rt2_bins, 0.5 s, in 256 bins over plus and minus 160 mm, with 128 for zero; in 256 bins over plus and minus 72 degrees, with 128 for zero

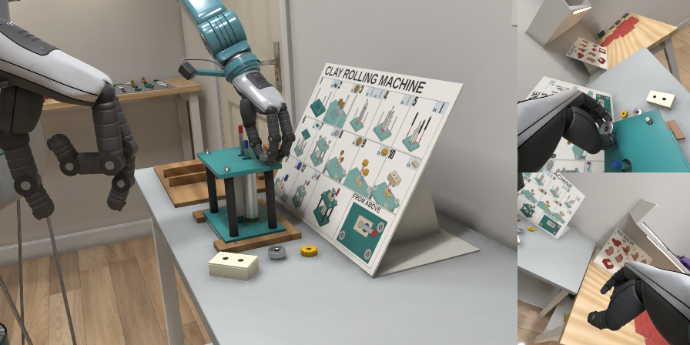R 448 -303 262, 0 0 -100, 97 26 0, 24, tips 15 19 125, 15 74 125, 6 43 74. L 493 217 151, 0 0 -100, -82 58 0, 20, tips 15 -30 124, 24 -64 126, 6 -65 125. Base. Camera 668 -664 393, -20 93 -29, 98 19 -8

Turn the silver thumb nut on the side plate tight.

0 128 128 128 128 128 128 189 128 128 128 128 128 128 128 128 128 127 127 129 128 129 198 184 127 142 131 130 118 131 128 119 131 128 128 128
